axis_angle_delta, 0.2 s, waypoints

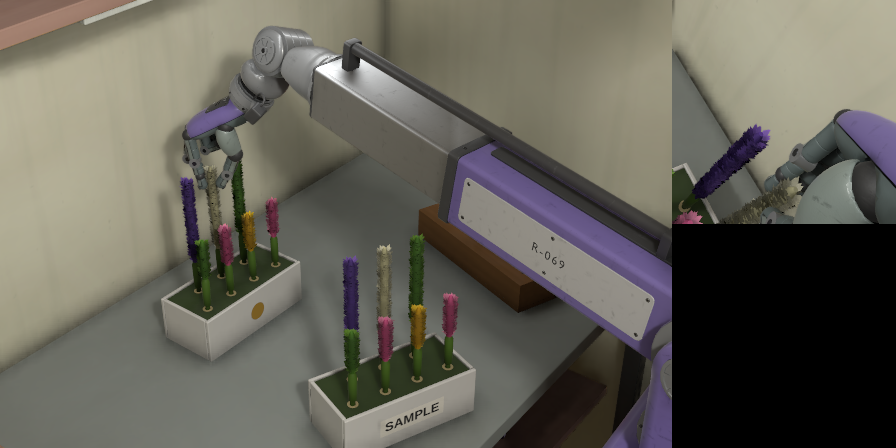R 829 -83 241, 0 0 -100, 92 38 0, 8, tips 15 36 121, 24 61 123, 6 58 121, -8 29 64, -17 31 56. Camera -139 899 986, 52 -68 -52, -80 -59 -2

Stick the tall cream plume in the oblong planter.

position: 0.0 0.0 0.0; rotation: 0.01 1.00 -0.08 0.2; gripper: 1.0; thumb: 0.0 -0.1 0.0; index: 0.0 0.1 0.0; middle: 0.0 0.1 0.0; ring: 0.0 0.0 0.0; little: 0.1 0.0 0.1
